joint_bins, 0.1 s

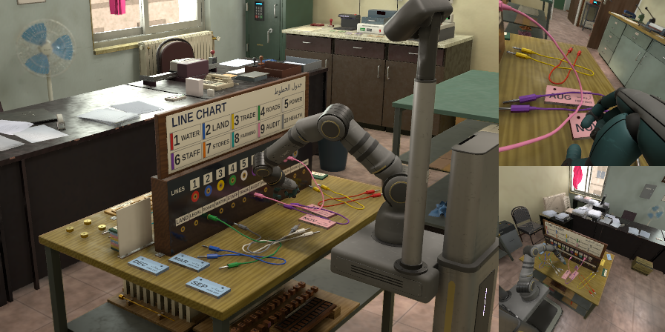R joints -29 40 -22 94 149 -65 -16, 505 -53 92, 37 -26 -89, -60 -80 -2, 13, tips 14 21 91, 15 58 91, 5 37 62. Torso joints 553. Base. Camera -736 1706 942, 59 -74 -32, -79 -62 -1

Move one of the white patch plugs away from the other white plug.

134 129 135 126 132 120 137 43 128 128 128 128 128 128 128 128 128 128 128 128 128
